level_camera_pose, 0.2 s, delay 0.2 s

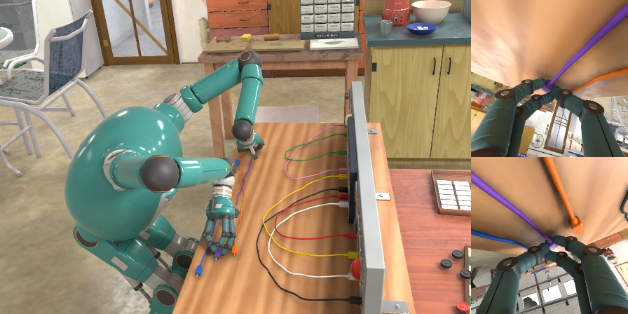R -125 878 1095, -14 68 -72, 85 -30 -44, 0, tips 0 -8 144, 12 14 147, -12 -2 142. L -8 878 1702, 12 67 73, -95 29 -11, 0, tips 0 9 143, 12 -14 147, -12 0 143. Base. Camera 1717, -4 47 88, 100 8 0
R469719524486568428585470456000t500500500i500500500m500500500 L498719676512567573405529489000t500500500i500500500m500500500 B500500500

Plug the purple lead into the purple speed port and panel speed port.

R474710525501568427592470473000t500506498i500486495m500503502 L502709672526567569405529508000t500495498i500511496
